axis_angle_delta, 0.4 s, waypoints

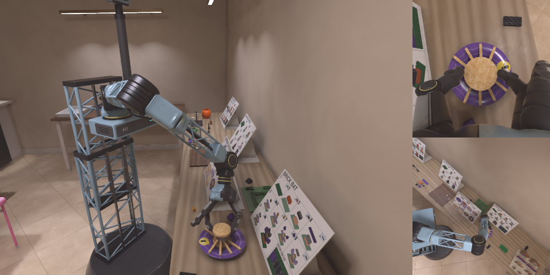R 758 -102 87, 18 -47 -86, -93 -36 0, 73, tips 0 -50 176, 30 116 165, 0 46 178, -30 111 167. Base. Camera 1153 -839 792, -50 80 -34, 85 53 -2

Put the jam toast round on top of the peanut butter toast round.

position: 0.0 0.0 -0.5; rotation: -0.05 -0.57 0.82 0.1; gripper: 5.9; thumb: 0.0 0.2 -0.1; index: 0.0 0.1 -0.1; middle: 0.0 -0.5 0.0; ring: 0.0 0.0 0.0
base: 0.0 0.0 0.0
